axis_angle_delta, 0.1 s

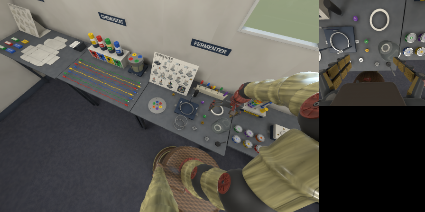R 472 -59 1009, -1 1 -100, -2 -100 -1, 132. Base. Camera 33 216 1722, 40 17 -90, 40 -92 0

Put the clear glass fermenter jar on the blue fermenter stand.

position: -0.6 -4.5 -3.3; rotation: -0.93 -0.24 -0.28 0.7
base: 0.0 0.0 0.0
